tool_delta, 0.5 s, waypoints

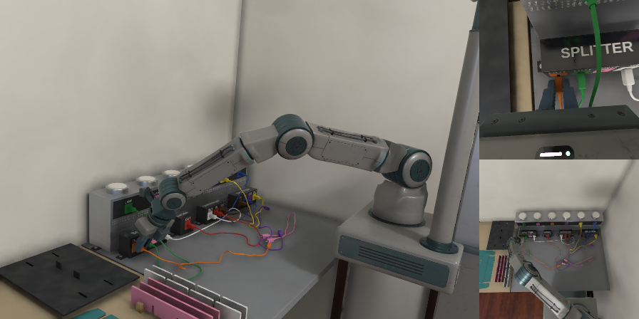R -251 532 1095, -43 86 28, 56 0 83, 12. Camera 573, 2 22 98, 100 -8 0

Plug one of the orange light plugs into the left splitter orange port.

R505502502500502500494
